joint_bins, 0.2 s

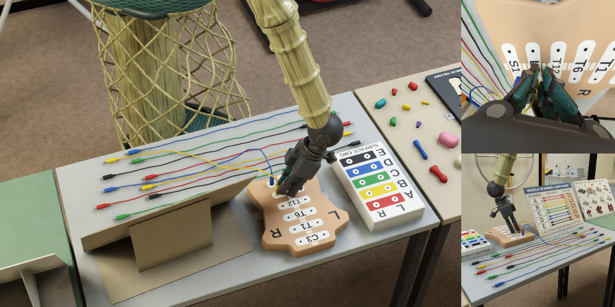R joints 118 23 1 95 139 44 -12, 663 -461 66, -31 -19 -93, 49 -87 1, 11. Torso joints 766. Camera 1133 -1498 1464, -35 57 -74, 86 50 -2

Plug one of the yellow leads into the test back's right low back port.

126 128 128 127 128 127 128 0 128
